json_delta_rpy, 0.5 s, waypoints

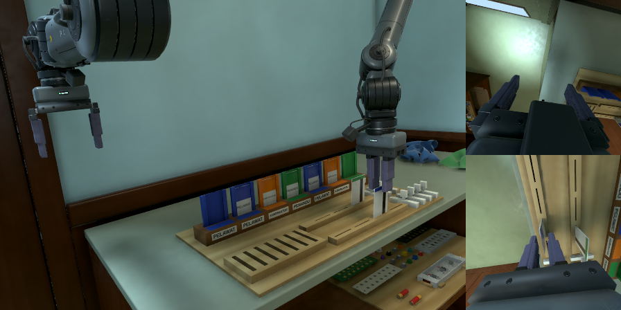R 207 -306 97, 0 0 -100, 100 1 0, 22. L 526 277 260, 0 0 -100, 0 -100 0, 94. Base. Camera -225 380 349, 82 -54 -20, -56 -82 -9

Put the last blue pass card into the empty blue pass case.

{"right": {"position": {"x": 0.5, "y": 0.4, "z": -4.0}, "rotation": {"roll": 0.0, "pitch": -0.1, "yaw": -0.2}, "grip": 0.00}, "left": {"position": {"x": 0.1, "y": -0.1, "z": -0.3}}}
